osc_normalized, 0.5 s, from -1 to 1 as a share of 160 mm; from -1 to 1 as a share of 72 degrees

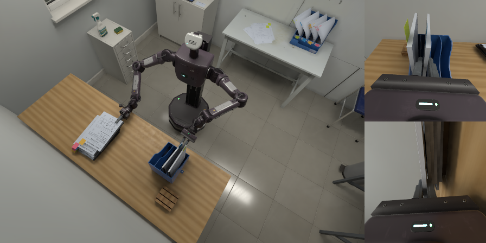R 729 -356 852, 100 -8 -1, -1 0 -100, 9. L 726 238 1024, 92 -15 -37, -17 -99 -2, 15. Base. Camera 1116 398 2256, -41 -18 -89, -46 89 3

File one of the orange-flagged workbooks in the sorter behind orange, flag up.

[0.000, 0.000, 0.000, 0.000, 0.000, 0.000, 1.00, -0.033, 0.033, -0.001, 0.000, 0.000, 0.000, 0.73, 0.000, 0.000, 0.000]
